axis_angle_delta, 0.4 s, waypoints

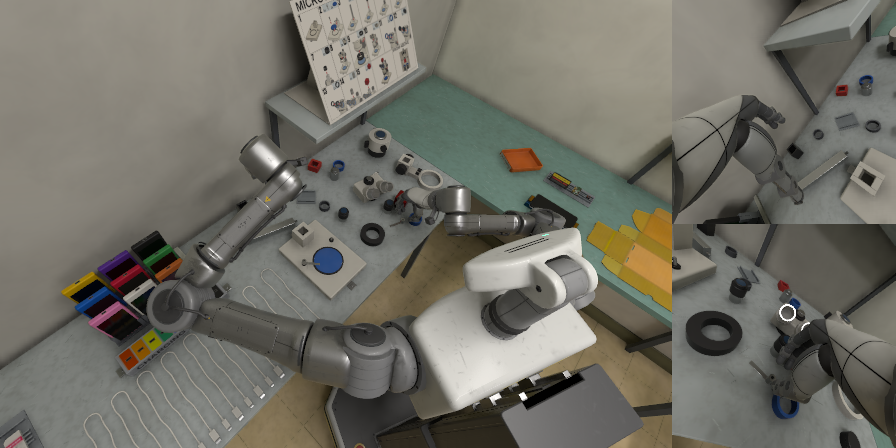R 516 -155 53, 5 2 -100, 95 30 6, 26, tips 15 30 134, 25 72 136, 7 72 135, -11 43 72. L 609 289 281, 0 0 -100, -100 0 0, 104, tips 9 10 133, 26 -112 135, 7 -113 135, -11 -43 71. Base. Camera -1 379 995, 49 -25 -83, -36 -93 7

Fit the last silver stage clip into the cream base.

right position: 0.2 0.1 -2.5; rotation: -0.59 -0.16 0.79 0.1; gripper: 2.2; thumb: 0.1 0.3 0.0; index: 0.0 -0.4 0.0; middle: 0.0 -0.3 0.0; ring: 0.0 0.0 0.0
left position: 0.0 0.0 0.0; thumb: 0.0 0.0 0.0; index: 0.0 0.0 0.0; ring: 0.0 0.0 0.0
